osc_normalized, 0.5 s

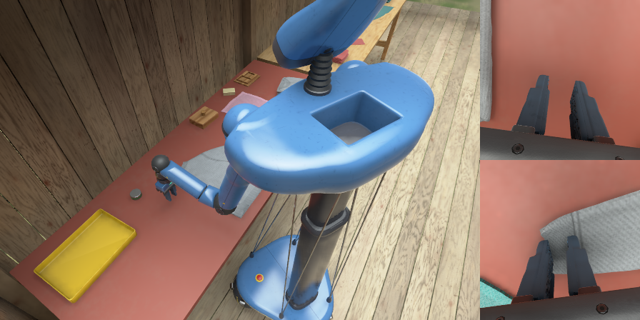R 548 -223 815, 0 0 -100, 25 97 0, 19. L 424 428 892, 0 0 -100, -44 90 0, 27. Base. Camera -514 572 2055, 60 -34 -73, -52 -85 -3

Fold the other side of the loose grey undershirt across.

[0.009, 0.026, -0.001, 0.009, 0.008, -0.001, 0.86, 0.000, 0.000, 0.000, 0.000, 0.000, 0.000, 0.44, 0.000, 0.000, 0.000]
